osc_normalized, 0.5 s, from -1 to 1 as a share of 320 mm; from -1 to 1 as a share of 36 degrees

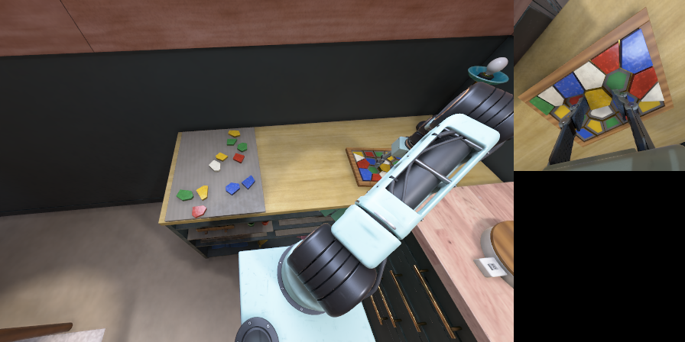R 444 -526 865, 19 -9 -98, 41 91 -1, 58. Base. Head -6 54. Camera -8 128 1541, 58 -6 -81, -10 -100 0

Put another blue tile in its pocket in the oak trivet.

[-0.001, 0.042, 0.074, 0.002, 0.014, -0.014, 0.16, 0.000, 0.000, 0.000, 0.000, 0.000]
